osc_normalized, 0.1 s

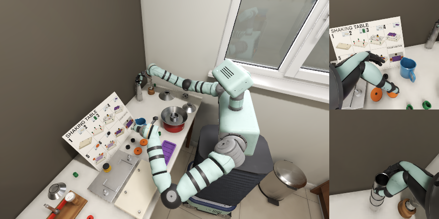R 760 -348 180, 39 38 -84, 70 -72 0, 33, tips 13 16 104, 17 61 105, 3 61 105. L 559 103 170, 2 -59 -81, -100 -4 0, 75, tips 13 4 105, 18 -83 105, 3 -83 105. Base. Camera 284 652 898, 17 -71 -69, -97 -24 0

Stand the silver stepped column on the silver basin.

[0.004, -0.002, 0.032, 0.000, 0.000, 0.000, 0.55, 0.000, 0.000, 0.000, 0.004, -0.007, -0.005, 0.000, 0.000, 0.000, 0.000, 0.000, 0.000, 0.000, 0.000, 0.000, -0.86, 0.000, 0.000, 0.000, 0.000, 0.000, 0.000, 0.000, 0.000, 0.000, 0.000, 0.000, 0.000]
